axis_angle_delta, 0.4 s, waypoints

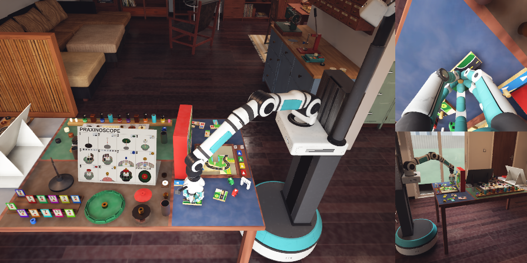R 661 355 808, 0 0 -100, -26 -97 0, 6, tips 0 -11 146, 10 -3 146, 6 8 146, -7 9 146, -11 -4 146. Base. Camera 680 1213 1880, -3 -80 -60, -100 2 2

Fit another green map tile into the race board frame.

position: -2.3 -3.9 4.7; rotation: 0.05 -0.02 1.00 6.4; gripper: 0.0; thumb: 0.0 1.2 -0.7; index: -1.7 0.5 -1.1; middle: -1.0 -1.5 -1.2; ring: 1.1 -1.4 -1.1; little: 1.8 0.6 -1.2
base: 0.0 0.0 0.0
